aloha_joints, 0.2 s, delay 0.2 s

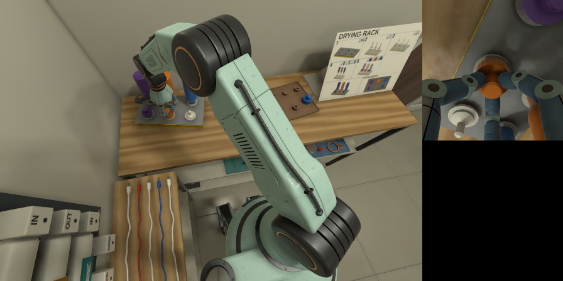R joints -26 47 75 -4 51 45, 529 272 872, -1 0 -100, 96 -29 -1, 17, tips 0 -17 146, 14 8 146, -14 8 146. Torso joints 278. Base. Head -14 64. Camera 32 195 1507, 42 -11 -90, -25 -97 0
[-0.458, 0.827, 1.306, -0.071, 0.895, 0.789, 0.12, 0.000, -0.017, 0.146, 0.014, 0.008, 0.146, -0.014, 0.008, 0.146, 0.278, 0.000, 0.000, 0.000, -0.251, 1.119]

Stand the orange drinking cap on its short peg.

[-0.457, 0.801, 1.312, -0.070, 0.915, 0.787, 0.23, 0.000, -0.026, 0.146, 0.022, 0.013, 0.146, -0.022, 0.013, 0.147, 0.278, 0.000, 0.000, 0.000, -0.251, 1.118]
